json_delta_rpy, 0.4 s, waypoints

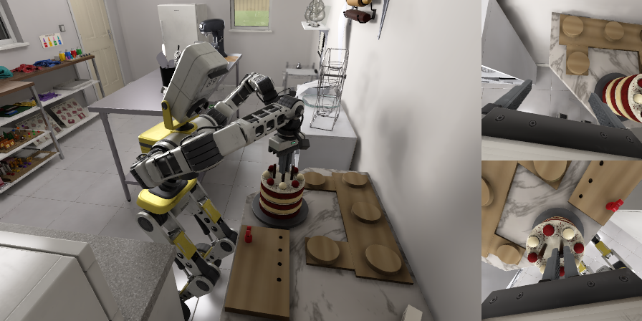R 443 -28 201, 0 0 -100, -50 -86 0, 9. L 374 261 198, 50 4 -87, 9 -100 0, 110. Base. Camera 602 -732 676, -35 77 -53, 91 41 0

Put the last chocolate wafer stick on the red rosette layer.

{"right": {"position": {"x": -0.1, "y": 0.0, "z": -9.0}, "rotation": {"roll": 0.0, "pitch": -0.1, "yaw": 0.0}}, "base": {"forward": 0.0, "left": -0.1, "turn_left": 0.0}}
